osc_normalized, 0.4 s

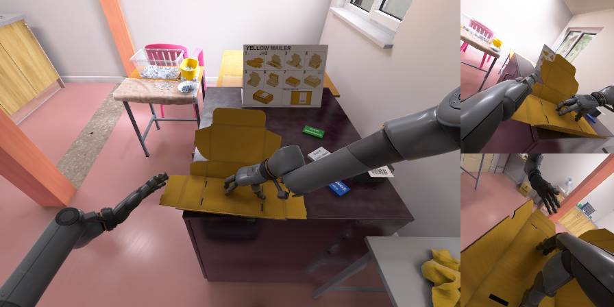R 522 -49 875, 7 3 -100, 20 98 5, 96, tips 17 -17 119, 29 107 123, 6 108 124, -13 40 67. L 452 203 920, -1 -95 -30, -100 2 -1, 28, tips 58 -103 74, 33 -143 96, 6 -153 102, -22 -144 97. Base. Head 0 46. Camera 128 0 1477, 70 0 -72, 0 -100 0

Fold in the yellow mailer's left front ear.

[0.000, 0.000, 0.000, 0.000, 0.000, 0.000, -1.00, 0.000, 0.000, 0.000, 0.000, 0.000, 0.000, 0.000, 0.000, 0.000, 0.000, 0.000, 0.000, 0.129, -0.002, 0.003, -0.038, 0.025, 0.107, 0.43, 0.000, 0.000, 0.000, 0.000, 0.000, 0.000, 0.000, 0.000, 0.000, 0.000, 0.000, 0.000, 0.000, 0.000, 0.000, 0.000, 0.000]
